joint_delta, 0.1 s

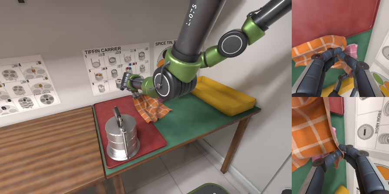R joints -30 34 35 -5 -56 28, 686 71 114, 79 9 -60, 60 3 80, 0, tips 0 -2 145, 12 4 147, -12 4 148. L joints 9 13 65 60 -35 120, 655 213 115, 30 -29 -91, 90 -24 37, 0, tips 0 4 146, 12 -5 147, -12 -4 148. Torso joints 797. Base. Camera -114 466 570, 80 -33 -50, -40 -92 -4

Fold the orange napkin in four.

R502492508511514487500t500521487i500483491m500480490 L497478530489498515501t500476486i500517491m500519490
